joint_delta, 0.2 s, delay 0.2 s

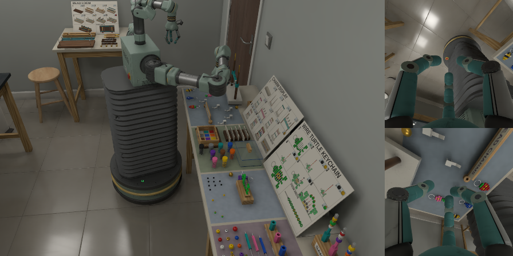R joints 89 51 -76 115 -126 125 39, 430 -237 929, -4 5 -100, -95 30 5, 25, tips 0 -38 147, 10 6 147, -10 6 147. L joints 149 64 -125 128 157 -113 -127, 327 317 1036, 0 0 -100, 76 -65 0, 32, tips 0 24 146, 21 -12 147, -21 -12 147. Torso joints 277. Base. Camera -359 -1689 1867, 32 73 -61, 93 -38 3

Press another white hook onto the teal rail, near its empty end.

R393609529391565322267499t500500500i500500500m501500500 L499499500499499500500500t500500500i500500500m500500500 B500500500
